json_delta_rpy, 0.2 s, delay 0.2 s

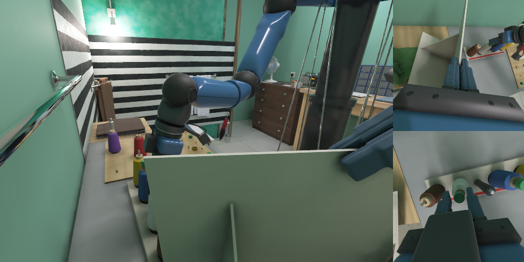R 701 -208 159, 27 -13 -96, -41 -91 1, 33. L 711 133 353, 41 -60 -69, -70 -69 18, 7. Base. Camera 937 132 443, -70 -62 -36, -67 74 2

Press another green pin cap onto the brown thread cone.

{"right": {"position": {"x": -33.8, "y": -11.3, "z": -0.2}, "rotation": {"roll": 0.0, "pitch": -0.2, "yaw": -7.3}}, "left": {"grip": 0.00}}
